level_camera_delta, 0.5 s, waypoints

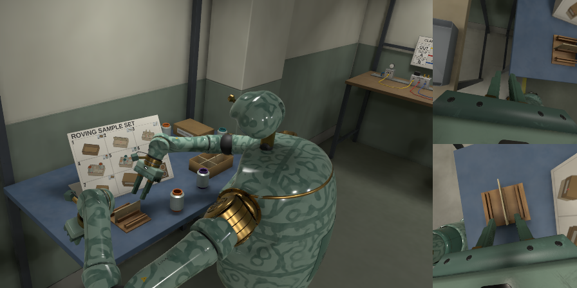R -226 846 1241, -33 87 -38, -76 0 65, 40. L -327 769 877, -35 87 35, 71 0 70, 18. Base. Camera 937, 4 44 90, 100 -9 0

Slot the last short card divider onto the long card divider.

R484546482499502500500 L500501500 B500501500
